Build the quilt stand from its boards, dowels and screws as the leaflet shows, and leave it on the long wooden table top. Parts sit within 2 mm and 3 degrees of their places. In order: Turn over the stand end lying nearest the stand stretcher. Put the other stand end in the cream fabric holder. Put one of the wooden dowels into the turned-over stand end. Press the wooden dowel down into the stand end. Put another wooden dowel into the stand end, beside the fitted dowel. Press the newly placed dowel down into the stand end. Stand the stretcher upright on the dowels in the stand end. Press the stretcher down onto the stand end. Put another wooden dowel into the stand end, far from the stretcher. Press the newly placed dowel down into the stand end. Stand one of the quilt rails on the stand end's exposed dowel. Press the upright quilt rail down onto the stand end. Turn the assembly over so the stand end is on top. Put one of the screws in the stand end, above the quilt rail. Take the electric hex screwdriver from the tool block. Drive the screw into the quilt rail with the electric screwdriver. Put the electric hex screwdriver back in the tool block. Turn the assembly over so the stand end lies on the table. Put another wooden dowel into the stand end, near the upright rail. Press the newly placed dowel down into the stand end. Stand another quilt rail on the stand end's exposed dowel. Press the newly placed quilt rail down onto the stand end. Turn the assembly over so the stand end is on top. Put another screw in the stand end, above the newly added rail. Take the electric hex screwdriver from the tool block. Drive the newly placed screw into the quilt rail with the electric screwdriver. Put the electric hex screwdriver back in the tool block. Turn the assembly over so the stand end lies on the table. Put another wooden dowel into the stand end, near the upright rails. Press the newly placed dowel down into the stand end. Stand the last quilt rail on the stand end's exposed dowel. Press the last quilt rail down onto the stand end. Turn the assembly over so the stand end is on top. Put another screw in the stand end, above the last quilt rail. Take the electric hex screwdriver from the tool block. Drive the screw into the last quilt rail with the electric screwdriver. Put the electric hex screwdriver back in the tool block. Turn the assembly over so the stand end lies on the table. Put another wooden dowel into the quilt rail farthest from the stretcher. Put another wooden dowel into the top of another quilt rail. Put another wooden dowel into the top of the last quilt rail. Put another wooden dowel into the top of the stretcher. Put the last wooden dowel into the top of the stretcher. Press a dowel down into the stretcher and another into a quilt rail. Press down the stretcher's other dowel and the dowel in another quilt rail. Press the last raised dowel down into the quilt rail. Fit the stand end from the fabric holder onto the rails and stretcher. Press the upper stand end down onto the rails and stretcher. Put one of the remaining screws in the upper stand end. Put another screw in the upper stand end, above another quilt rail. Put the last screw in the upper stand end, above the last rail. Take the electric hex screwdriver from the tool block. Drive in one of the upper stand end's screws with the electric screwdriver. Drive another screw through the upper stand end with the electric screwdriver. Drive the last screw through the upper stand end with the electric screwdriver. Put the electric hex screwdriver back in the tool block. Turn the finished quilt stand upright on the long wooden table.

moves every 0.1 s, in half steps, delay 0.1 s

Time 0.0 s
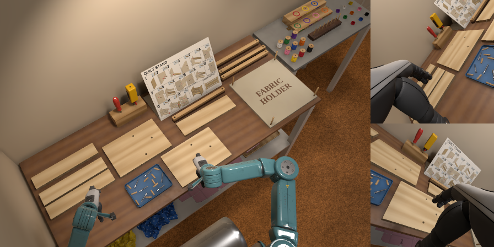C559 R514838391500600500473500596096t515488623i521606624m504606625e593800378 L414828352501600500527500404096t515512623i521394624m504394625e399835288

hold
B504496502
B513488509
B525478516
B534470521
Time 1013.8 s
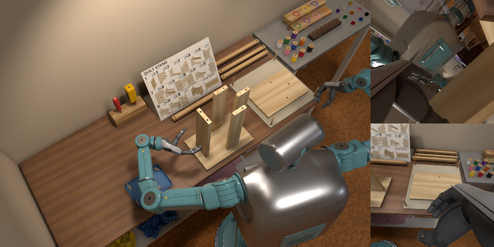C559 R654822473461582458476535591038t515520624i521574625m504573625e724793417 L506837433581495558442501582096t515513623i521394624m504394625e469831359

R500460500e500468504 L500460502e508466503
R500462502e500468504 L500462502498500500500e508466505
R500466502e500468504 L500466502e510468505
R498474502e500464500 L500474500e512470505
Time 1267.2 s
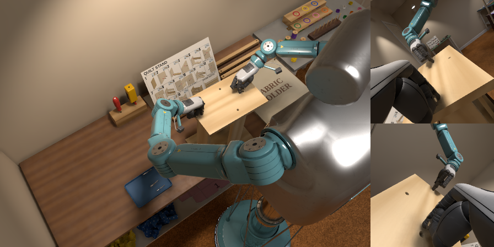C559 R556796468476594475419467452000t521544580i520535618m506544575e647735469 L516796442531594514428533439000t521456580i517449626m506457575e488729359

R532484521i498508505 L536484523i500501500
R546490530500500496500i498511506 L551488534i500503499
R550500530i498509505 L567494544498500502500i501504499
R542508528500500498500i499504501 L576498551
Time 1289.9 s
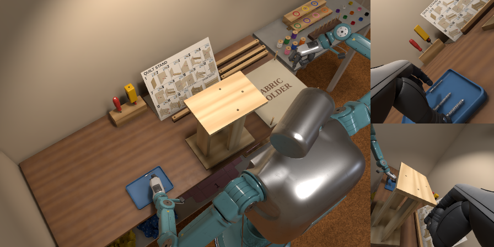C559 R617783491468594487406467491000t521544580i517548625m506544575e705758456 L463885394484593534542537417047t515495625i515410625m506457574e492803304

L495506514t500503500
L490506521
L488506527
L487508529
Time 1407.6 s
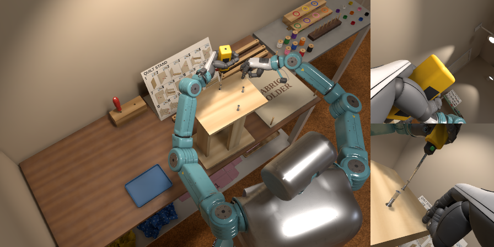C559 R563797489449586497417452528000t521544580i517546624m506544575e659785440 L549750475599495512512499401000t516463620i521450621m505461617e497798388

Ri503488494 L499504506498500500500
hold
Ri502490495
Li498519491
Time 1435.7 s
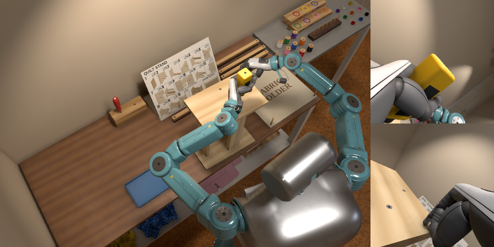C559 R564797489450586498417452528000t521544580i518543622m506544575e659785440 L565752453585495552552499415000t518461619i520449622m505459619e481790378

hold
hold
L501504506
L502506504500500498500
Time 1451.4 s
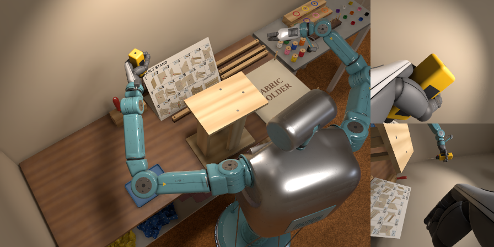C559 R594777527447569550416464460000t521544580i517548624m506544575e686782472 L463743473563492577577497437000t519461619i520448622m505459619e466781357

R500522502e500522502 L500520502e499528506
R500536502e502536504 L500536504e499540506
R500546502e504544504 L500544502e498546504
R500552500e504550504 L500552500e498550502
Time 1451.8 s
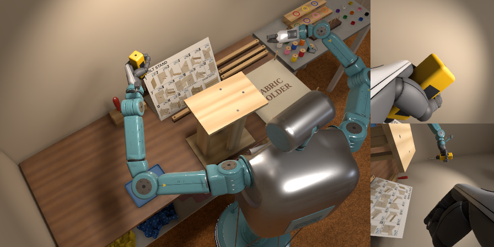C559 R594785528447569550416464460000t521544580i517548624m506544575e686789473 L463751473563492577577496437000t519461619i520448622m505459619e465789358

R500544500e504544504 L502544500e498544502
R502538500e503540506 L502538500e498538502
R502540500498500500500e503542506 L500538500498500500500e498540502
R500540500e501542508 L500538500e498540502
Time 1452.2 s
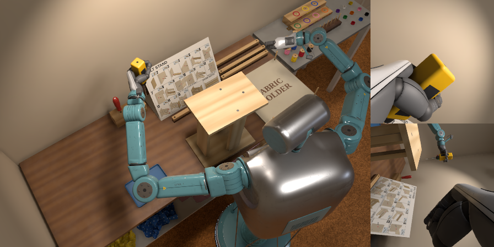C559 R594793528447569550416464460000t521544580i517548624m506544575e687798474 L463759473563492577577496437000t519461619i520448622m505459619e465798358

R500540500e503542506 L500538500e498538500
R500538500e503542506 L500538500e498536500
R500536500e503542506 L502536500e498536500
R500538500e503542506 L502536500e498536500
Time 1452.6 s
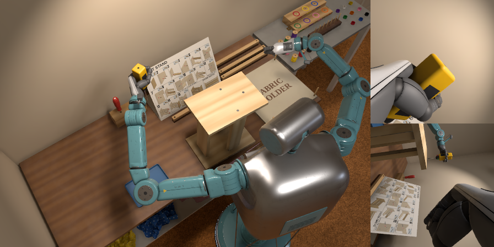C559 R593802528447569549416464460000t521544580i517548624m506544575e687807475 L463768474563492578578496437000t519461619i520448622m505459619e464806358

R502538500e503540506 L500536500e498532498
R502534500e503538506 L500532498e498528498
R500532500e503538508 L500532498e498526496
R500540500e503544508 L500540498e499526492
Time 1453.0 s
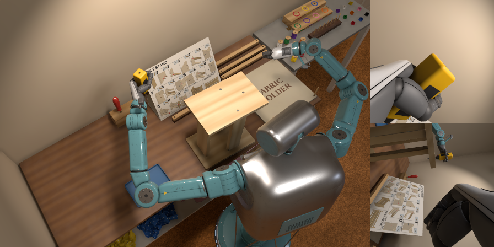C559 R594809528447569549416464460000t521544580i517548624m506544575e688815477 L463775473563492578578496437000t519461619i520448622m505459619e464812357

R500542498e505546508 L502540498e499522490
R502534498e503544508 L504534498e501508486
R502524496502500500500e501538510 L504524496500502502500e503488484
R500512496e501526508 L503512494e505482484
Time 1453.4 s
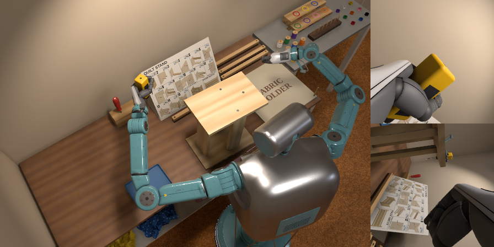C559 R594816528447569549416464460000t521544580i517548624m506544575e689824479 L463783473563492577577496437000t519461619i520448622m505459619e464813354

L500502496e503490492
Le500498496
Re500502500 L500498498500498500500e500498498
hold
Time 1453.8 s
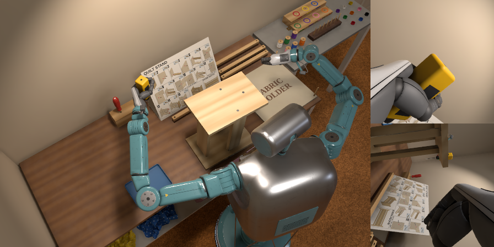C559 R594817527447569550416464460000t521544580i517548624m506544575e689825479 L463783473563492577577497436000t519461619i520448622m505459619e464812353

L500504502
L500496498500502502500
L509496493497506510500
L516494495494510520500
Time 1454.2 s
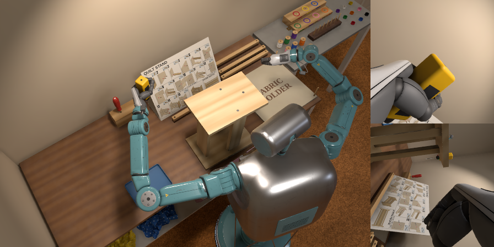C559 R594817527447569550416464460000t521544580i517548624m506544575e689826479 L463783473564493577577497436000t519461619i520448622m505459619e464813354

L529490492491516529500e489542531
L535488489489520537500e490542547
L543482486486524545500
L547482488486526549500
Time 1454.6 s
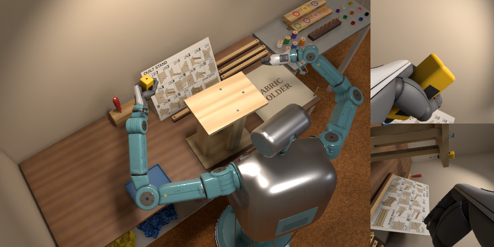C559 R594817527447569550416464460000t521544580i517548624m506544575e689826479 L470782470572512568568509427000t519461619i520448622m505459619e462822363

L549482488486528551500
L551482486486528551500
L554480485486528551500
L553480487486528551500
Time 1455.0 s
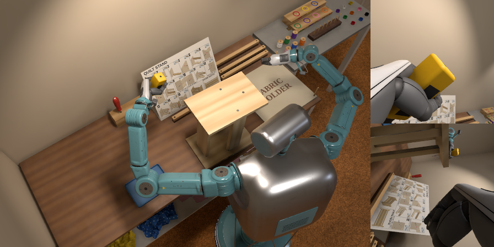C559 R594817528447569550416464460000t521544580i517548624m506544575e689826479 L480780467573545551546522414000t519461619i520448622m505459619e462821379

L553480487484528551500
L555480487484528551500
L556480485486528551500
L551484488488526549500
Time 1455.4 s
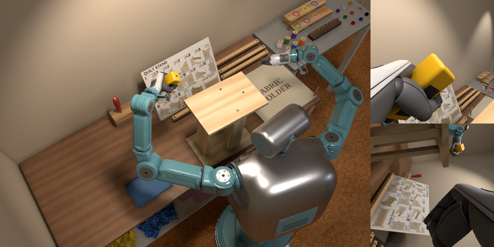C559 R594817528447569550416464460000t521544580i517548624m506544575e689826479 L491777464560574531519524405000t519461619i520448622m505459619e464810394

L524498502495510534500
L490518517505492512500
L455540534515476491500
L432552544524464478500e478564430
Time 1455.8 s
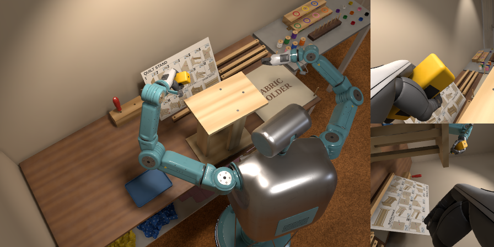C559 R594818528447569550416464460000t521544580i517548624m506544575e689826479 L493779465546584528512526404000t519461619i520448622m505460619e464811394

L423558550526458472500
L423558550529456470500
L425560552529456470500
L425558554529456470500
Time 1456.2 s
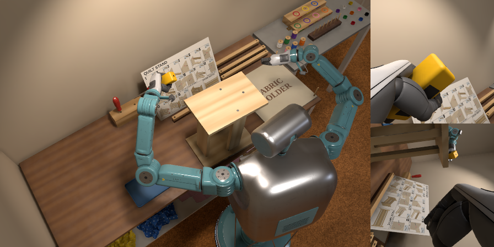C559 R594817527447569550416464460000t521544580i517548624m506544575e689825479 L478791477548566557545537419000t519461619i520448622m505460619e462823379

L425556552528456472500
L427558552528456472500
L429558552528456472500
L431558554527456470500
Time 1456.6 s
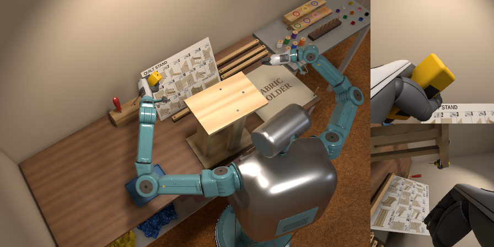C559 R594817527447569550416464460000t521544580i517548624m506544575e689825479 L462802489538543582575538446000t519461619i520448622m505460619e463831375

L431556556529456470500
L429556558529454470500
L429558558529454470500
L429556558527454470500
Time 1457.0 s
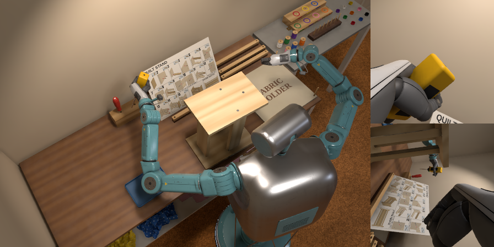C559 R594818528447569550416464460000t521544580i517548624m506544575e689825479 L444815503513516598595526483000t519461619i520448622m505460619e471851390

L429556558527454470500e590572618
L431556558527454470500e596546623
L445554552522460476500e587522608
L462546541518470481500e569502582
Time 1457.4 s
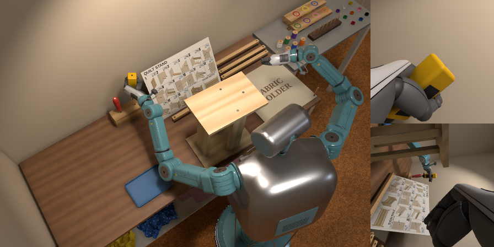C559 R594818528447569550416464460000t521544580i517548624m506544575e689825479 L430825513488500599599508512000t519461619i520448622m505460619e489862412

L480536524509482489500
L493526511504492494500
L500514504
L502504502498498498500
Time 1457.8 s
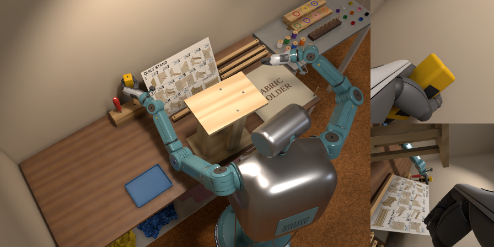C559 R594818528447569550416464460000t521544580i517548624m506544575e689825479 L426833517477495597597500523000t519461619i520448622m505460619e495862419

hold
hold
hold
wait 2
L498498500
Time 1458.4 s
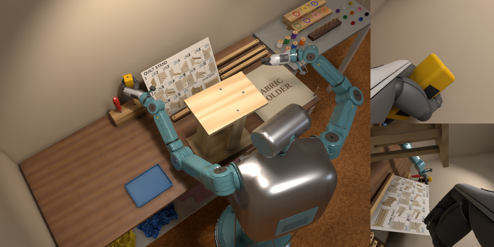C559 R594818528447569550416464460000t521544580i517548624m506544575e689825479 L426833517476496597597500524000t519461619i520448622m505460619e495862419

hold
L498498498
L500498498
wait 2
L502500500500500500500
L502504498500500502500
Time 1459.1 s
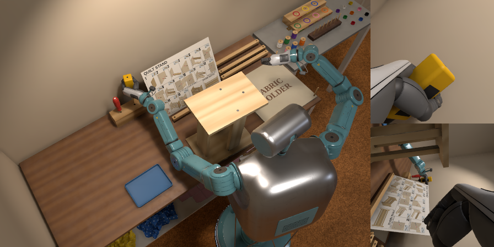C559 R594818528447569550416464460000t521544580i517548624m506544575e689825479 L425833517476496597597500524000t519461619i520448622m505460619e495862419

L504508498500500504500
L504510498
L502510500
L502510500
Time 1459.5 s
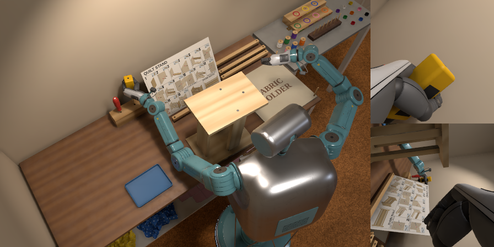C559 R594818528447569550416464460000t521544580i517548624m506544575e689825479 L426835517476495597597502524000t519461619i520448622m505460619e496863418

L500512500
L500512500500500500500
L500510500
L500510500
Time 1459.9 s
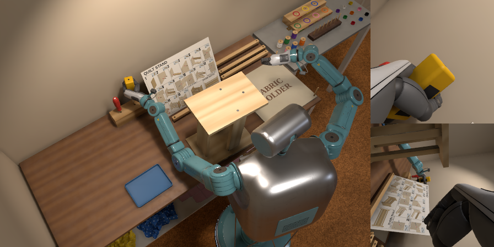C559 R594818528447569550416464460000t521544580i517548624m506544575e689825479 L426837517477494597597501524000t519461619i520448622m505460619e497864418

L500510500
L500512500
L500500500
L500488500
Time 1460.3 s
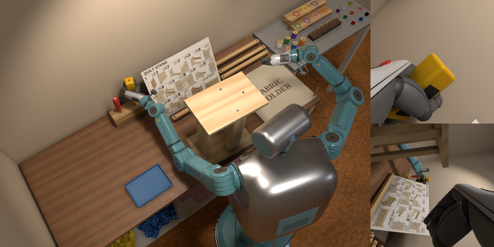C559 R594818528447569550416464460000t521544580i517548624m506544575e689825479 L426840517476495597597501524000t519461619i520448622m505460619e498865418

hold
hold
hold
hold
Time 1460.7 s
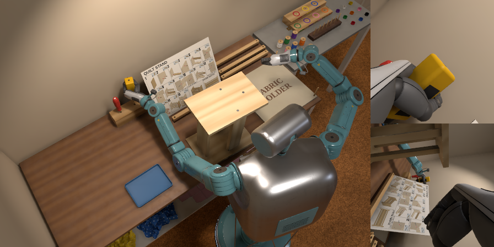C559 R594818528447569550416464460000t521544580i517548624m506544575e689825479 L426838517476494597597502524000t519461619i520448622m505460619e497864418

L500486500
L500476502
L500474502
L502484500
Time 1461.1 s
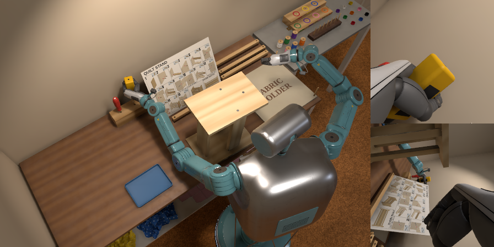C559 R594818528447569550416464460000t521544580i517548624m506544575e689825479 L426835517476494597597502524000t519461619i520448622m505460619e497863419

L500490500i499522488m500502499
L500496500
hold
Li499520490m500501500
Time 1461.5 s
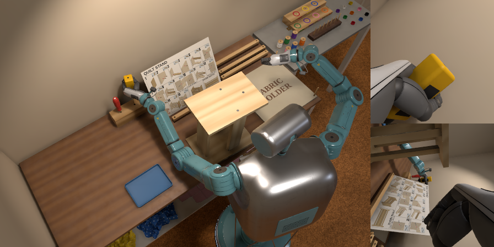C559 R594818528447569550416464460000t521544580i517548624m506544575e689825479 L426833517476494597597502524000t519461619i520449621m505459620e496863419

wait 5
L502500500498500500500
hold
L500498500498500498500
hold
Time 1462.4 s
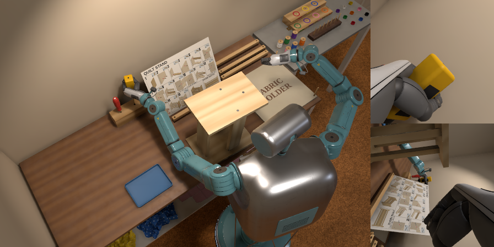C559 R594818528447569550416464460000t521544580i517548624m506544575e689825479 L426834517476495597597501524000t519461619i520449621m505459620e496863419

L500498498
L500498498498500500500
hold
hold
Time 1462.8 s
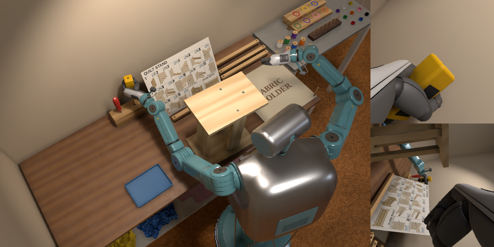C559 R594818528447569550416464460000t521544580i517548624m506544575e689825479 L426833517476495597597501524000t519461619i520449621m505459620e496863419

hold
L502500500i499520491m500503499
L502504502500500498500
L500506502m500504497
L500508500i498521489m499507495
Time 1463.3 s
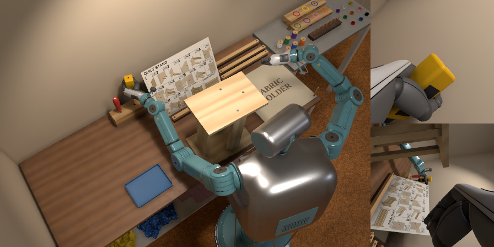C559 R594818528447569550416464460000t521544580i517548624m506544575e689825479 L426834517476495597597500524000t519461619i521448622m506458621e496863419

L500510500
L500512500m500504498
L500512500
L500512500
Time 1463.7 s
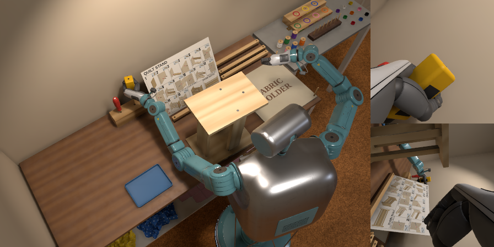C559 R594818528447569550416464460000t521544580i517548624m506544575e689825479 L426836517476495597597500524000t519461619i521449621m505460619e497864419

L500510500i498520491m500502499
L500510500
L502510500
hold
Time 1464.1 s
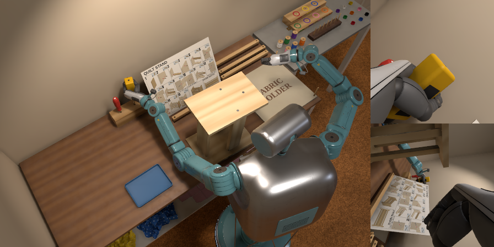C559 R594818528447569550416464460000t521544580i517548624m506544575e689825479 L426839517476495597597500524000t519461619i521448622m505460619e498865419

L500500500
hold
Li498522489m500503498
hold
L500502500
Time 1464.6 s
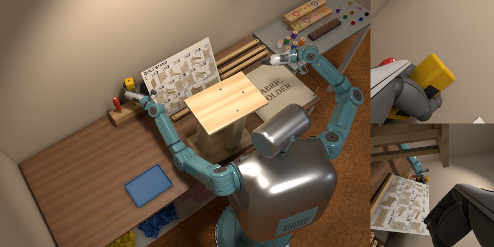C559 R594818528447569550416464460000t521544580i517548624m506544575e689825479 L426840517476495597597500524000t519461619i521448622m505460619e498865419

L500510498
L500518498
L500522500
L500524500
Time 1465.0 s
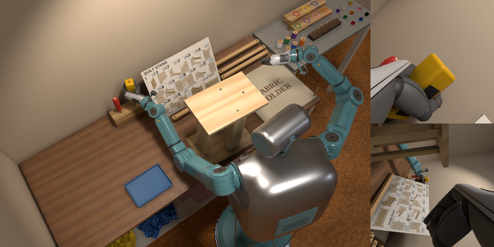C559 R594818528447569550416464460000t521544580i517548624m506544575e689825479 L426843517476495597597500524000t519461619i521449622m505460619e499866419

L500528500
L500526500e504506496
L502526500e504504498
L500520500e504504498
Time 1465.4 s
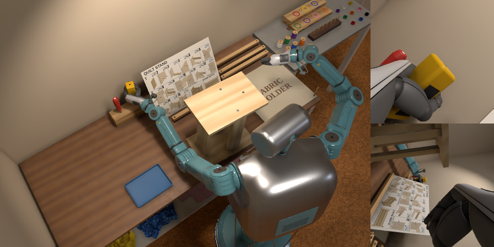C559 R594818528447569550416464460000t521544580i517548624m506544575e689825479 L426848517476495597597500524000t519461619i521449622m505460619e501867418

L500516500e506502501
L500510500e502502500
hold
hold
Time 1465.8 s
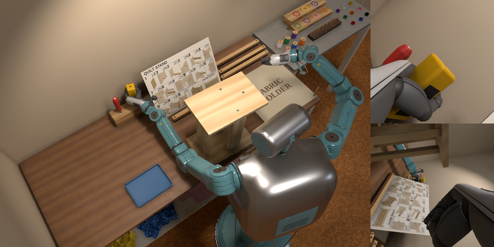C559 R594818528447569550416464460000t521544580i517548624m506544575e689825479 L426851516476495597597500524000t519461619i521449622m505460619e502868419

Lt503478490i498520490m500502499
L500500500500500500500t501489496i499510496m500501500
Lt500501500i500499500m500500499
Lm500499500
Lt500501500i500499500m500499500
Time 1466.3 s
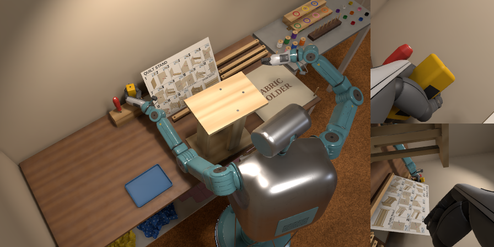C559 R594818528447569550416464460000t521544580i517548624m506544575e689825479 L426851516476495597597500524000t519463619i521447622m505459619e502868419

Lt500501500i500499500m500498500
Lt500503500i500497500m500494501
Lt498514503i500487502m500477504
Lt497524504i500477502m500473504
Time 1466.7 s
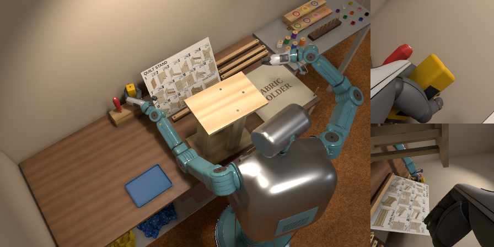C559 R594818528447569550416464460000t521544580i517548624m506544575e689825479 L426851516476495597597500524003t518466620i521443623m505454620e502868419

Lt497529504i500473502m499475504
Lt498521502i500480501m499478503
Lt499509500i500491500m499483501
L500500500t500501500m500489500
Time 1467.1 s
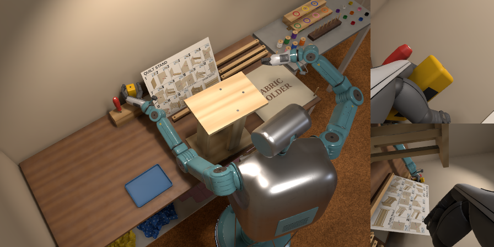C559 R594818528447569550416464460000t521544580i517548624m506544575e689825479 L426851517476495597597500524063t515495624i521415625m504421625e502868419

Lt500497500
hold
hold
L503500490
